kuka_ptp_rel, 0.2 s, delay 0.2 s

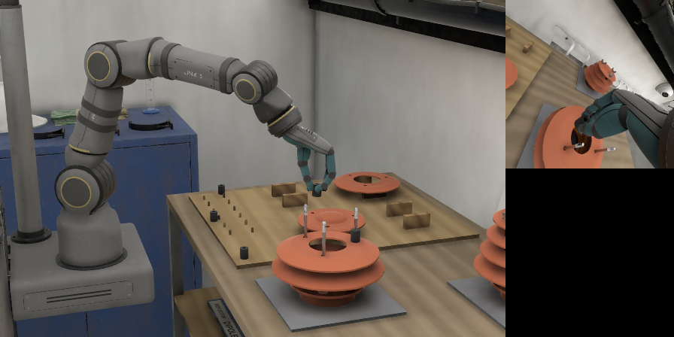R joints 27 10 -18 89 18 47 -25, 447 -302 195, 0 0 -100, 89 -46 0, 6, tips 12 31 105, 19 54 107, 4 45 105. Torso joints 472. Base. Camera -35 -1578 628, 26 92 -28, 96 -28 -1

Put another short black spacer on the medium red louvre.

PTP_REL {A1 4.22, A2 4.95, A3 -0.14, A4 -6.76, A5 2.90, A6 2.96, A7 -2.57}
GRIP(0.0)
